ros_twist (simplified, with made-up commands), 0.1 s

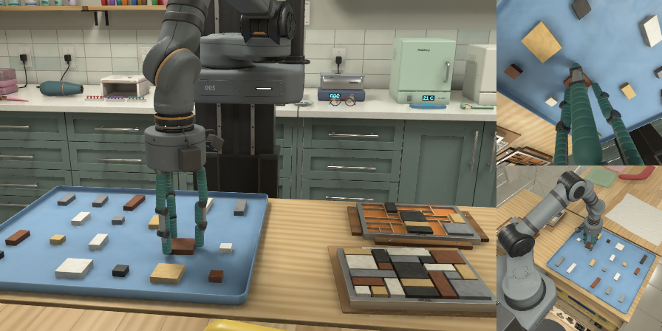R 559 -4 25, 0 -1 -100, 10 -99 1, 53. Base. Camera 1324 215 406, -95 -12 -30, -12 99 0

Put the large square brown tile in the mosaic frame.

twist: {linear: {x: 0.000, y: 0.000, z: 0.000}, angular: {x: 0.00, y: 0.00, z: 0.00}}
gripper: {position: 0.043}
cmd_vel: {linear: {x: 0.000, y: 0.000}, angular: {z: 0.00}}
